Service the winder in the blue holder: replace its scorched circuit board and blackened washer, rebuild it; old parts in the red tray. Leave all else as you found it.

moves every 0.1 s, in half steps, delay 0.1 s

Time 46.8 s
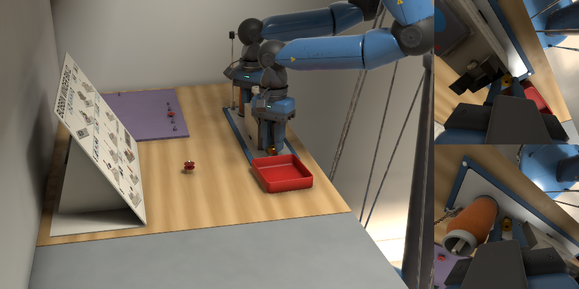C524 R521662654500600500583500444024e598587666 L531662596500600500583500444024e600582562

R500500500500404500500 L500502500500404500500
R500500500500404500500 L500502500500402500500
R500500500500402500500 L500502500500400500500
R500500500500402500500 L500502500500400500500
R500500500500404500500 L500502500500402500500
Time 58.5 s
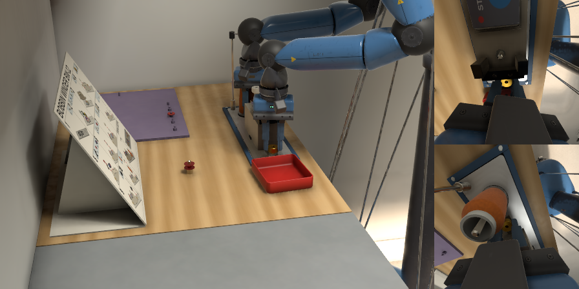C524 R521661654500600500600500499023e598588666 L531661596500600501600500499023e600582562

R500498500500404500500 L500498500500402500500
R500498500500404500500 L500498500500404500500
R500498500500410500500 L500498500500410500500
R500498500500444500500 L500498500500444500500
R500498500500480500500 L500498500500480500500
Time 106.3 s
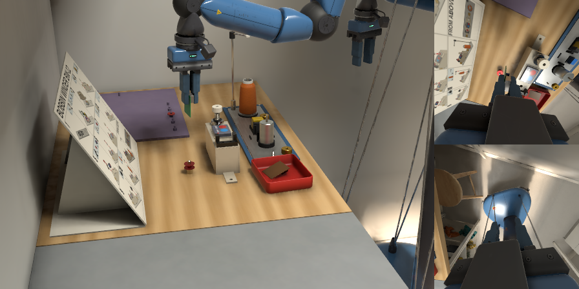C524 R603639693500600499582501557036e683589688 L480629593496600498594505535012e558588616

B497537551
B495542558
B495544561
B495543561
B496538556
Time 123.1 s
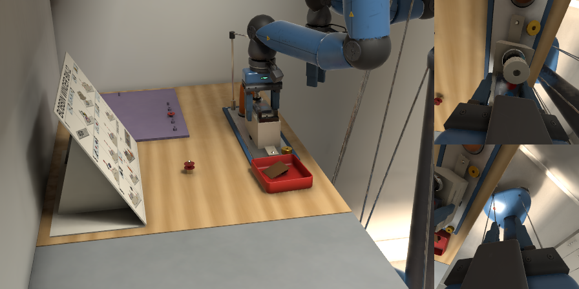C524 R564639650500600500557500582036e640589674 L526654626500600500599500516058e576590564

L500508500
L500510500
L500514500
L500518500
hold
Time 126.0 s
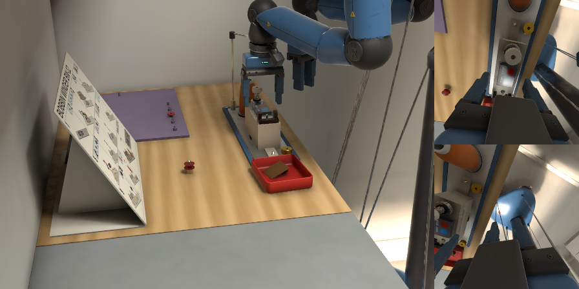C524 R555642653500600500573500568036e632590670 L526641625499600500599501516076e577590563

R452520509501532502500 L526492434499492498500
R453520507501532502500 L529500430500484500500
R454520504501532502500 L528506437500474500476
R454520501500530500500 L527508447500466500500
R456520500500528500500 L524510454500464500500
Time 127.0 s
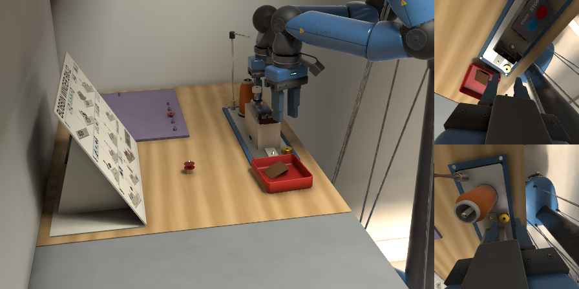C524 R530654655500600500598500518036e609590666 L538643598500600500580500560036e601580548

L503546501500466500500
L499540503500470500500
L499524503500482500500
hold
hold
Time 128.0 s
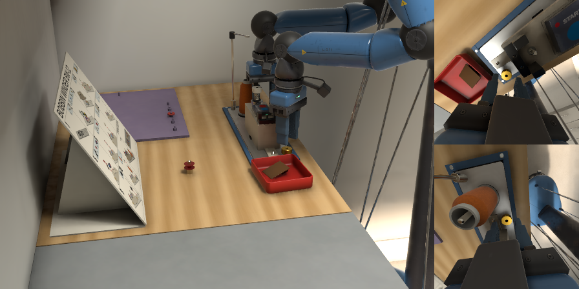C524 R530658655500600500599500517036e608590666 L540658597500600500560500580036e600580548

R502528499 L500528500
R502524499 L500522500
L500512500
R500502500
hold
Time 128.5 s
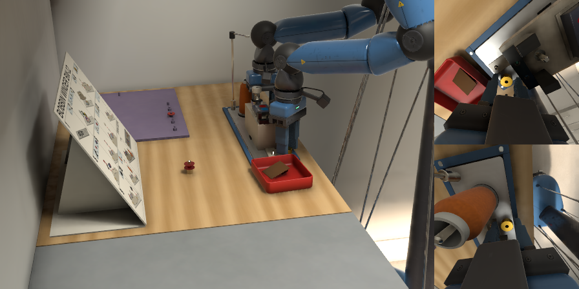C524 R529663654500600500599500517036e607590666 L539664597500600500560500580036e599581549

R501500502500500500464 L500500500500500500464
hold
R500500500
hold
hold
hold
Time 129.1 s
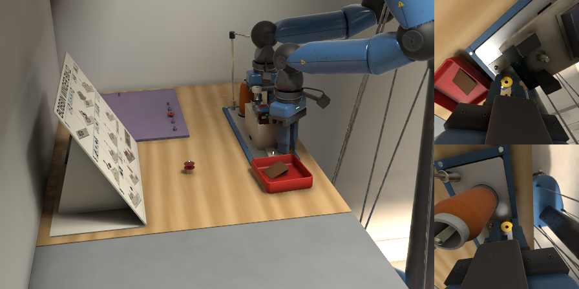C524 R529664654500600500599500517024e607590666 L539664597500600500560500580024e599581549

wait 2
R500490500 L500488500
R500482500 L500480500
R495480499 L496480500
R487480498 L487482498
R476488498 L476488495
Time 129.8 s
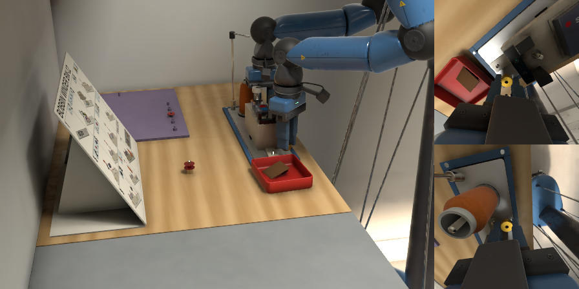C524 R529660654500600500599500517024e607590666 L539660597500600500560500580024e600581549

R467496499 L468496493
R467500499 L466500494
R473500497500494500500 L472502496
R486500499500458500500 L485500497
R496498500498420501500
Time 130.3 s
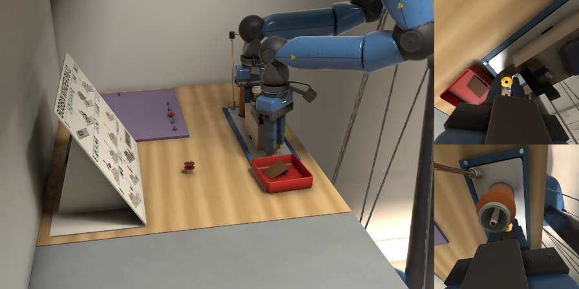C524 R521659654500600500597500523024e600588665 L531659596500600500560500580024e599583557

R502498499498404501500
R502498499500410500500
R500500500502444499500
R498500501500480500500
R500500500
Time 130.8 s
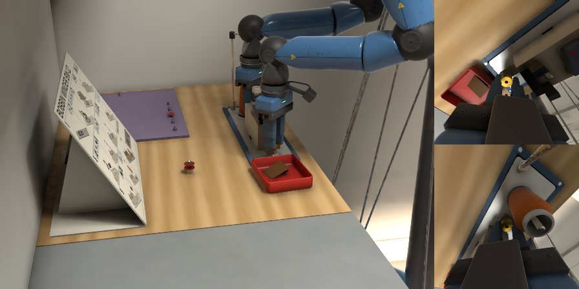C524 R521659654500600500561500580024e599588665 L531659596500600500560500580024e599583557

hold
hold
R501502502 L502504499
R501508502 L502508499
R500510500 L500508500
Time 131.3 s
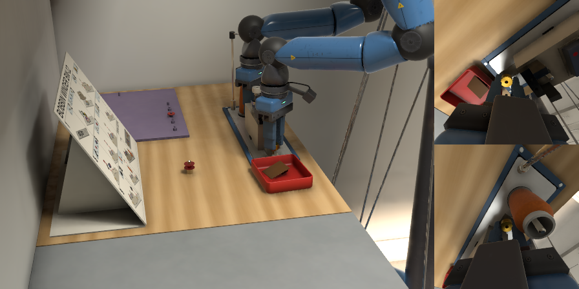C524 R521660654500600500560500580024e599588665 L531660596500600500560500580024e599583557

R500508500 L500508500
hold
R500500500
hold
hold
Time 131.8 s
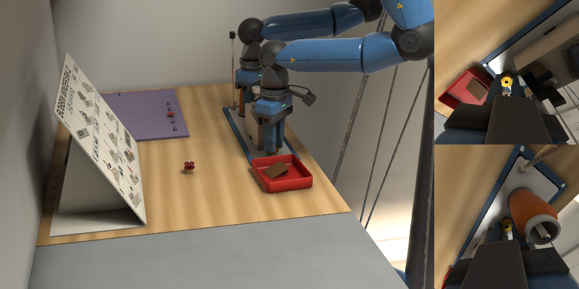C524 R521661654500600500560500580024e599588665 L531661596500600500560500580024e599583557

R500500500500540500500 L500500500500540500500
R500500500500582500500 L499500498500582500500
R500500500500596500500 L499500498500596500500
R500500500500598500500 L500500500500596500500
R500500500500598500500 L500500500500598500500
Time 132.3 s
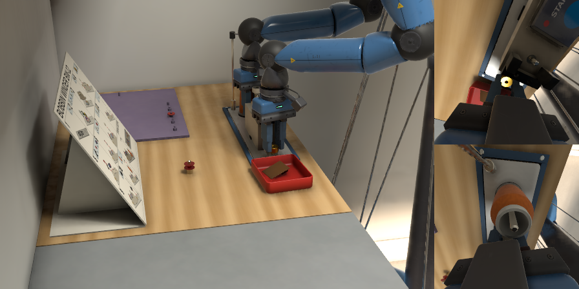C524 R521661654500600500594500533024e599588665 L531662596500600500594500534024e599583558

R500500500500596500500 L499500498500598500500
R500500500500596500500 L499500498500596500500
R500502500500592500510 L499500498500590500510
R500502500500560500509 L500500500500560500509
R500502500500520500500 L500500500498520501500
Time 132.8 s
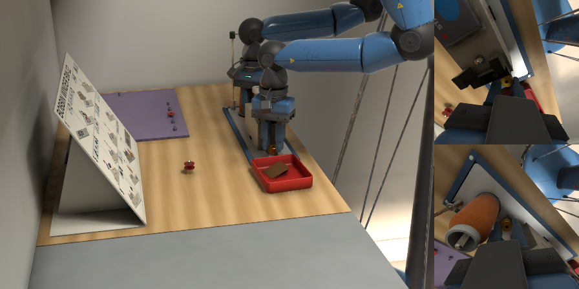C524 R521661654500600500586500449024e599588665 L531662596500600501587500450024e599584558

R500500500500466500500 L500500500500468500500
R500498500500424500500 L500500500500424500500
R503500501500406500500 L500498500500406500500
R502500499500402500500 L501498502500402500500
R500500500500402500500 L501500502500402500500
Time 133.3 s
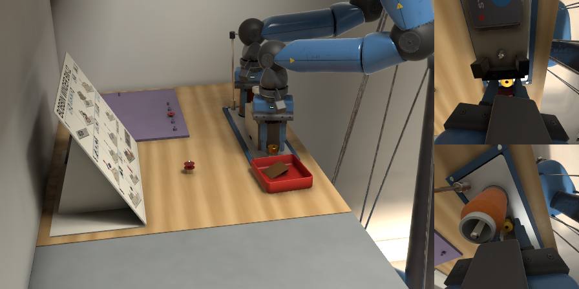C524 R521662654500600500600500499033e599588665 L531661595500600500600500499033e599583558

R500498500500402500500 L500500500500404500500
R500498500500404500500 L500500500500404500500
R500500500500410500467 L500500500500408500467
R500500500500440500500 L500500500500440500500
R500500500500480500500 L500498500500480500500
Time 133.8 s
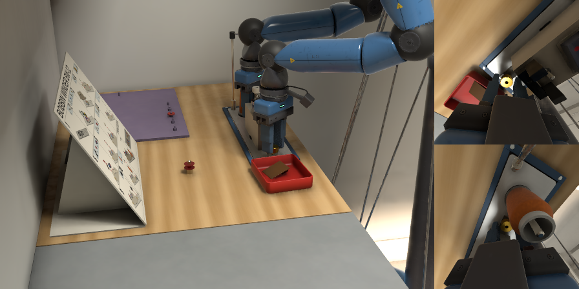C524 R521662654500600500565500576033e599588665 L531662596500600500565500576033e598583557

R500500500500534500500 L500498500500534500500
R500500500500578500500 L500498500500578500500
R500500500502594499500 L500498500500594500500
R500500500500596500500 L500498500500596500500
R500500500500598500500 L500498500500598500500
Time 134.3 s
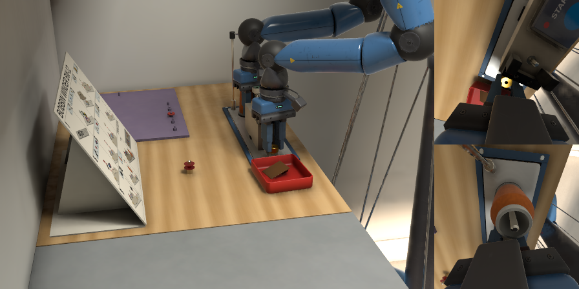C524 R521662654500600500594500534023e599588665 L531662596500600500594500534023e598583557

R500500500500598500500 L500498500500598500500
R500500500500596500500 L500498500500596500500
R500500500500590500510 L500498500500590500510
R500500500500560500500 L500498500500560500500
R500500500500520500500 L500498500500520500500
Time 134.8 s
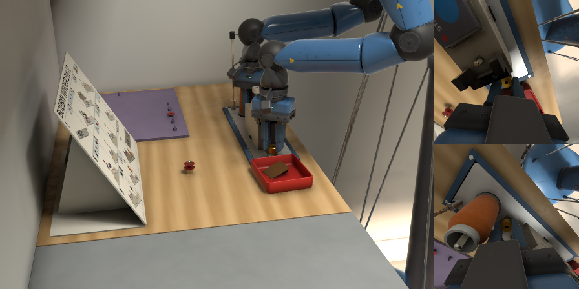C524 R521662654500600500586500450023e599588665 L531662596500600500587500450023e598584558

R500500500500468500500 L500498500500468500500
R500500500500424500500 L500500500500424500500
R500498500500406500500 L502500499500406500500
R500498500500402500500 L502500499500402500500
R502500499500402500500 L500500500500402500500
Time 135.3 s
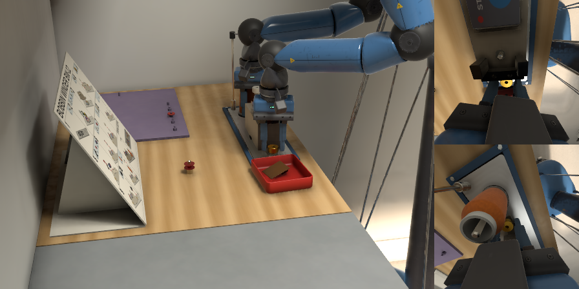C524 R521661654500600500600500499033e599588665 L531662596500600500600500499033e598583558

R502500499500402500500 L500500500500402500500
R500500500500404500500 L500500500500404500500
R501500502500410500467 L500500500500410500467
R500500500500440500500 L500498500500440500500
R500500500500474500500 L500498500500474500500
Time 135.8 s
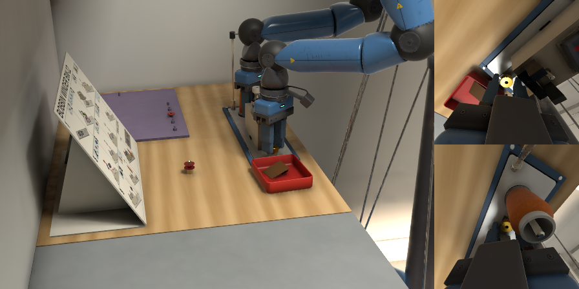C524 R521662654500600500565500576033e599588665 L531662596499600500565500576033e598583557

R500498500500492500500
L500500500500498500500
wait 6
R500498500
hold
hold
R500498500500542500500 L500500500500542500500
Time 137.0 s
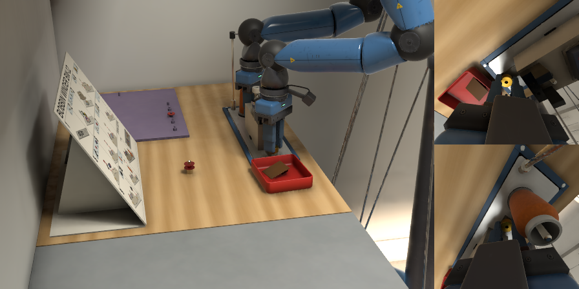C524 R521662654500600500560500580023e599588665 L531661596500600500560500580023e598583557

R500498500500582500500 L500500500500584500500
R500498500500596500500 L500500500500596500500
R500498500500596500500 L500500500500596500500
R500498500500598500500 L500500500500596500500
R500498500500598500500 L500500500500598500500
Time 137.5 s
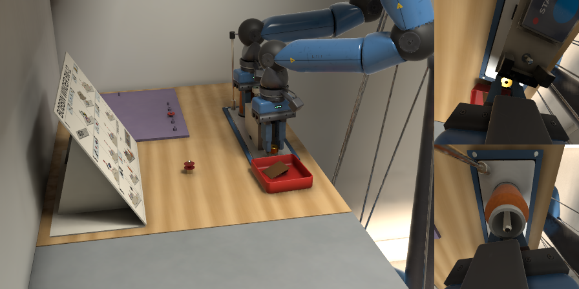C524 R521662654500600500597500525023e599588665 L531662596500600500597500525023e598583557

R500498500500596500500 L500500500500598500500
R500498500500590500510 L500500500500590500510
R500498500500560500500 L500500500500560500500
R500498500500520500500 L500500500500520500500
R500498500500468500500 L500500500500466500500
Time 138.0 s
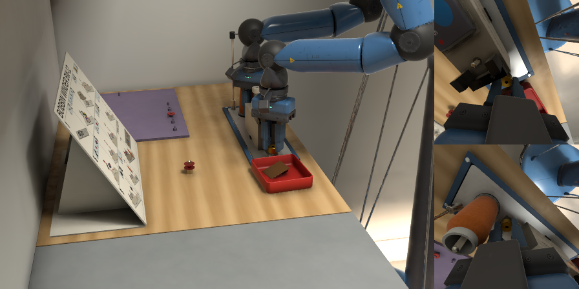C524 R521662654500600500585500447023e599588665 L531662596500600500585500447023e598583558

R502498499500424500500 L500500500500424500500
R502500499500406500500 L500500500500406500500
R500500500500402500500 L502500499500402500500
R500500500500402500500 L502500499500402500500
R500500500500404500500 L500500500500404500500
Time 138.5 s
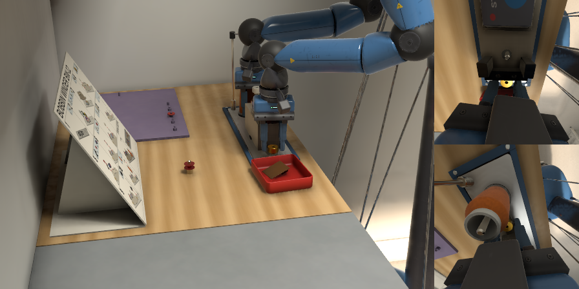C524 R521661654500600500600500508033e599588665 L531662596500600500600500509033e599583558

R500500500500404500500 L500498500500404500500
R500500500500408500467 L500498500500408500467
R501498502500440500500 L500500500500440500500
R501498502500482500500 L500500500500482500500
R500500500500534500500 L500500500500534500500
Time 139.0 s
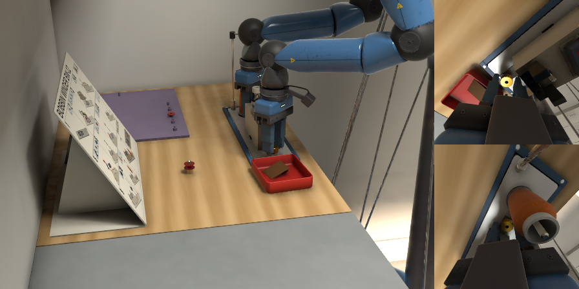C524 R521661654500600500563500578032e599588665 L531662596499600500563500578033e598583557

R500500500500576500500 L500500500500576500500
R500500500500594500500 L500500500500594500500
R500500500500598500500 L500500500500598500500
R500500500500598500500 L500500500500598500500
R500500500500596500500 L500500500500596500500
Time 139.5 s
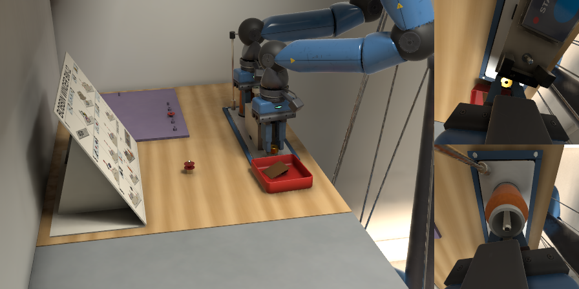C524 R521661654500600500597500524024e599588665 L531662596500600500597500524024e599583557

R500500500500596500500 L500500500500596500500
R500500500500592500510 L500500500500592500510
R500500500500560500500 L500500500500560500500
R500500500500518500500 L500500500500518500500
R500500500500466500500 L500500500500466500500
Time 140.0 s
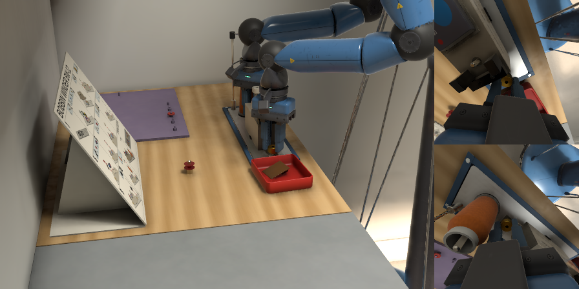C524 R521661654500600500585500447026e599588665 L531662596500600501585500447024e598583558

R500500500500424500500 L500500500500424500500
R500500500500406500500 L502500499500406500500
R502500499500404500500 L502498499500404500500
R502500499500404500500 L500498500500404500500
R500500500500402500500 L500500500500402500500
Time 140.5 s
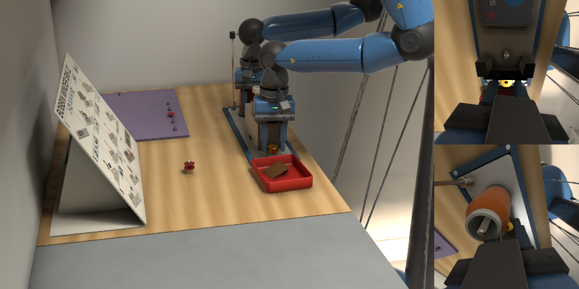C524 R521662654500600500600500508034e599588665 L531662596500600500600500508034e599583557

R500498500500402500500 L500500500500402500500
R500498500500410500466 L500500500500410500466
R500500500500440500500 L500500500500440500500
R500500500500474500500 L500500500502474499500
hold
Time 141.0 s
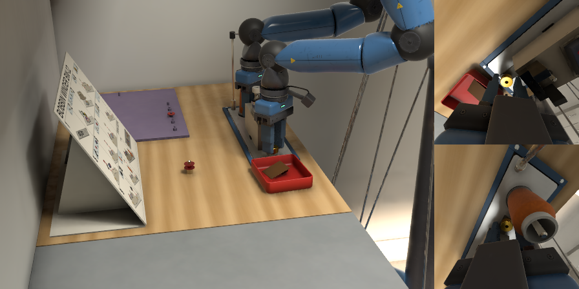C524 R521662654500600500563501578031e599588665 L531662596499600500563501578034e599583557

L500498500500498500500
R500500500502500499500
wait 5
L498498501
hold
hold
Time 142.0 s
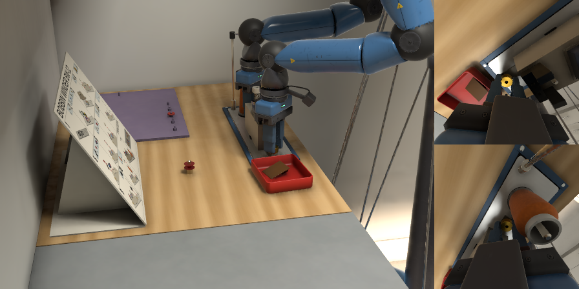C524 R521662654500600500560500580024e599588665 L531662596500600500560500580024e599583558

R498502501500540500500 L498498501500542500500
R498502501500582500500 L498498501500584500500
R500502500500598500500 L498498501500596500500
R500502500500598500500 L498498501500596500500
R500502500500598500500 L500498500500598500500
